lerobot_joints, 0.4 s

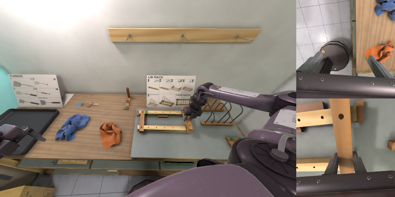R joints 69 83 -91 94 -65 -1 125, 395 -465 91, 3 7 -100, -41 -91 -7, 31. L joints 154 62 -146 120 -81 24 -166, 398 325 326, 0 0 -100, 84 -54 0, 110. Torso joints 764. Base. Camera 130 -33 719, 65 -28 -70, -39 -92 0
{"right_j1.pos": 68.9, "right_j2.pos": 83.1, "right_j3.pos": -91.5, "right_j4.pos": 94.3, "right_j5.pos": -65.4, "right_j6.pos": -0.6, "right_j7.pos": 124.6, "right_grip.pos": 29, "left_j1.pos": 154.2, "left_j2.pos": 61.7, "left_j3.pos": -145.6, "left_j4.pos": 120.0, "left_j5.pos": -81.3, "left_j6.pos": 24.4, "left_j7.pos": -166.5, "left_grip.pos": 100, "t1.pos": 764.4, "forward.pos": 0.0, "left.pos": 0.0, "turn_left.pos": 0.0}

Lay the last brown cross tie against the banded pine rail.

{"right_j1.pos": 67.4, "right_j2.pos": 83.3, "right_j3.pos": -92.0, "right_j4.pos": 92.8, "right_j5.pos": -62.3, "right_j6.pos": 1.6, "right_j7.pos": 123.0, "right_grip.pos": 0, "left_j1.pos": 154.2, "left_j2.pos": 61.7, "left_j3.pos": -145.6, "left_j4.pos": 120.0, "left_j5.pos": -81.3, "left_j6.pos": 24.4, "left_j7.pos": -166.5, "left_grip.pos": 100, "t1.pos": 764.5, "forward.pos": 0.1, "left.pos": 0.0, "turn_left.pos": 0.0}
